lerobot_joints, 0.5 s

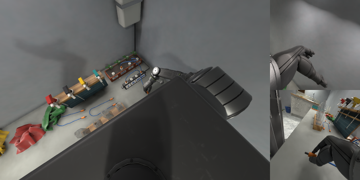R joints 4 47 -33 69 100 -69 -86, 297 -298 44, -34 13 -93, 24 97 5, 4, tips 13 26 104, 13 47 106, 5 36 58, -8 34 53, -17 33 47. L joints 47 95 -7 143 61 -67 139, 434 280 710, 77 -56 -31, -60 -80 -3, 81, tips 13 10 103, 18 -89 104, 3 -89 105, -11 -90 102, -24 -88 86. Torso joints 916. Base. Head -34 66. Camera 101 -33 783, 34 -23 -91, -56 -83 0
{"right_j1.pos": 4.5, "right_j2.pos": 46.6, "right_j3.pos": -33.5, "right_j4.pos": 69.1, "right_j5.pos": 99.8, "right_j6.pos": -69.1, "right_j7.pos": -86.5, "right_grip.pos": 4, "right_thumb_x.pos": 12.8, "right_thumb_y.pos": 25.6, "right_thumb_z.pos": 104.1, "right_index_x.pos": 13.3, "right_index_y.pos": 47.3, "right_index_z.pos": 105.8, "right_middle_x.pos": 5.3, "right_middle_y.pos": 36.2, "right_middle_z.pos": 58.4, "right_ring_x.pos": -8.0, "right_ring_y.pos": 33.6, "right_ring_z.pos": 52.6, "right_little_x.pos": -17.4, "right_little_y.pos": 32.6, "right_little_z.pos": 47.3, "left_j1.pos": 47.3, "left_j2.pos": 95.2, "left_j3.pos": -6.7, "left_j4.pos": 143.1, "left_j5.pos": 60.7, "left_j6.pos": -66.9, "left_j7.pos": 139.0, "left_grip.pos": 100, "left_thumb_x.pos": 12.6, "left_thumb_y.pos": 10.3, "left_thumb_z.pos": 103.3, "left_index_x.pos": 17.7, "left_index_y.pos": -89.0, "left_index_z.pos": 104.3, "left_middle_x.pos": 3.3, "left_middle_y.pos": -89.5, "left_middle_z.pos": 105.3, "left_ring_x.pos": -10.6, "left_ring_y.pos": -90.1, "left_ring_z.pos": 102.1, "left_little_x.pos": -23.7, "left_little_y.pos": -87.9, "left_little_z.pos": 85.7, "t1.pos": 916.4, "forward.pos": 0.0, "left.pos": 0.0, "turn_left.pos": 0.0, "pan.pos": -34.0, "tilt.pos": 65.8}

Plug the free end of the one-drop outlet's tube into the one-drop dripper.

{"right_j1.pos": 4.5, "right_j2.pos": 46.7, "right_j3.pos": -33.4, "right_j4.pos": 69.3, "right_j5.pos": 99.9, "right_j6.pos": -69.3, "right_j7.pos": -86.3, "right_grip.pos": 0, "right_thumb_x.pos": 13.7, "right_thumb_y.pos": 32.9, "right_thumb_z.pos": 102.4, "right_index_x.pos": 14.3, "right_index_y.pos": 39.3, "right_index_z.pos": 103.2, "right_middle_x.pos": 5.4, "right_middle_y.pos": 37.3, "right_middle_z.pos": 54.0, "right_ring_x.pos": -7.9, "right_ring_y.pos": 34.5, "right_ring_z.pos": 48.7, "right_little_x.pos": -17.6, "right_little_y.pos": 33.7, "right_little_z.pos": 44.6, "left_j1.pos": 47.2, "left_j2.pos": 95.2, "left_j3.pos": -6.7, "left_j4.pos": 143.1, "left_j5.pos": 60.7, "left_j6.pos": -66.9, "left_j7.pos": 139.0, "left_grip.pos": 100, "left_thumb_x.pos": 12.6, "left_thumb_y.pos": 10.3, "left_thumb_z.pos": 103.3, "left_index_x.pos": 17.8, "left_index_y.pos": -89.0, "left_index_z.pos": 104.3, "left_middle_x.pos": 3.3, "left_middle_y.pos": -89.5, "left_middle_z.pos": 105.3, "left_ring_x.pos": -10.6, "left_ring_y.pos": -90.1, "left_ring_z.pos": 102.1, "left_little_x.pos": -23.7, "left_little_y.pos": -87.9, "left_little_z.pos": 85.7, "t1.pos": 916.5, "forward.pos": 0.1, "left.pos": -0.1, "turn_left.pos": 0.0, "pan.pos": -34.0, "tilt.pos": 65.7}
